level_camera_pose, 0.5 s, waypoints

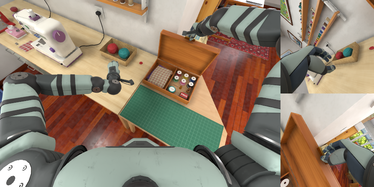R 287 421 575, 4 98 21, 17 -21 96, 4, tips 14 32 104, 20 52 106, 5 47 105, -9 36 47. L -137 527 442, -5 82 57, 20 57 -80, 22, tips 13 -22 104, 20 -57 105, 5 -57 105, -8 -34 56. Base. Head 0 62. Camera 1472, 0 89 46, 100 0 0
R572605394504598521517479596004t500500500i500500500m500500500r500500500 L466632361495582557520557420022t500500500i500500500m500500500r500500500 B500500500 E500500

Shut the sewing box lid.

R565607382503593538508462592000t499508497i499494498m500496498r500500501 Li500501500
